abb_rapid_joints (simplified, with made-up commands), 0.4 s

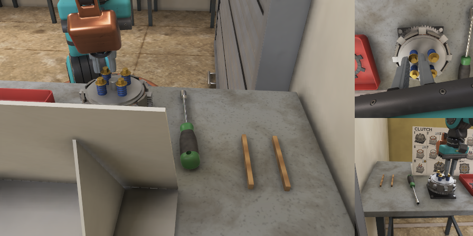R joints -19 -8 113 0 75 13, 540 166 114, 0 0 -100, -10 100 0, 17. Camera 1064 285 391, -79 2 -61, 3 100 0
MoveAbsJ [-19.1,-7.8,112.6,0.1,75.2,13.4], v10, fine, tool0;
g_MoveTo 16.9;

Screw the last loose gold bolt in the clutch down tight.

MoveAbsJ [-19.1,-7.8,112.6,0.0,75.3,-47.5], v10, fine, tool0;
